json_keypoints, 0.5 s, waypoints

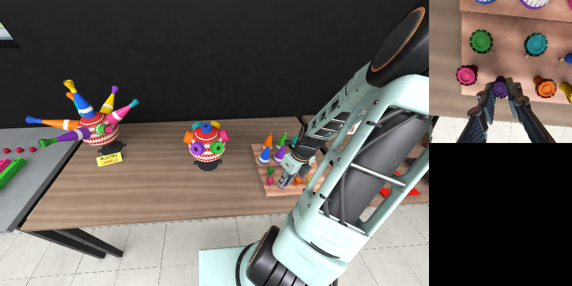R 347 -207 39, 0 0 -100, 35 -94 0, 20. Base. Camera 1 129 661, 70 -5 -71, -7 -100 0
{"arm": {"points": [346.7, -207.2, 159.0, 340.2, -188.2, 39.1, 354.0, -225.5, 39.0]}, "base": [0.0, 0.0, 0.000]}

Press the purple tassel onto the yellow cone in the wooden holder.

{"arm": {"points": [350.7, -217.4, 189.0, 345.1, -200.2, 69.0, 357.6, -234.2, 69.0]}, "base": [0.4, 0.5, 0.000]}
